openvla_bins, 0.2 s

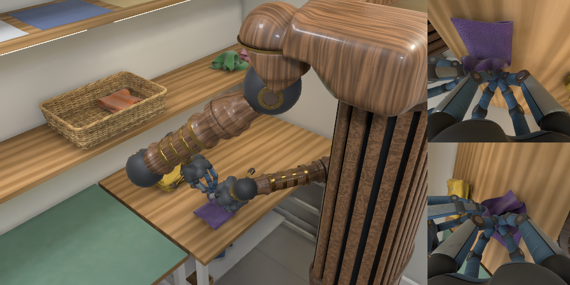R 45 218 1665, -22 21 95, 10 98 -20, 2, tips 0 -9 179, 9 -1 175, -5 12 178, -21 -3 172. L -15 189 1720, 48 67 56, -88 36 31, 7, tips 0 12 179, 16 -2 181, 0 -14 180, -10 -2 180. Base. Camera 1196, -3 -83 -55

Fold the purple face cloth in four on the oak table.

120 135 124 136 132 122 0 128 128 128 128 128 128 128 128 128 128 128 128 120 135 126 136 132 122 1 128 128 128 128 128 128 128 128 128 128 128 128 128 128 128
